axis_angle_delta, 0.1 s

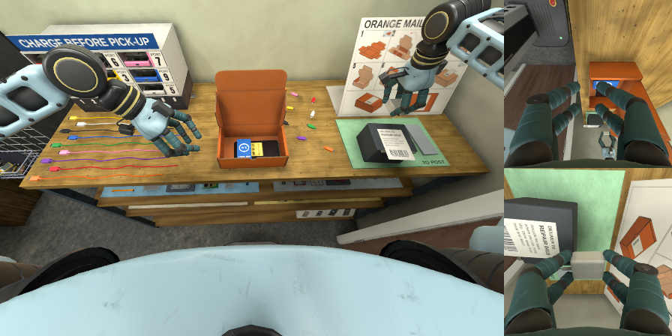R 532 -459 984, 2 -23 -97, 100 3 1, 41, tips 19 -28 130, 19 28 131, -19 28 131, -19 -28 131. L 384 149 1001, 1 -50 -86, 100 2 0, 22, tips 19 19 131, 19 -19 131, -19 -19 131, -19 19 131. Base. Camera 118 -2 1351, 48 -1 -88, -2 -100 0

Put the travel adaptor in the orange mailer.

right position: -3.1 6.2 -0.5; rotation: 0.69 0.70 -0.16 0.8; gripper: 2.6; thumb: 0.0 0.9 -0.2; index: 0.0 -1.6 -0.4; middle: 0.0 -1.6 -0.4; ring: 0.0 1.5 -0.4
left position: 0.0 0.0 0.0; rotation: 0.18 -0.95 0.25 0.1; gripper: 2.2; thumb: 0.0 0.0 0.0; index: 0.0 0.0 0.0; middle: 0.0 0.0 0.0; ring: 0.0 0.0 0.0
base: 0.0 0.0 0.0
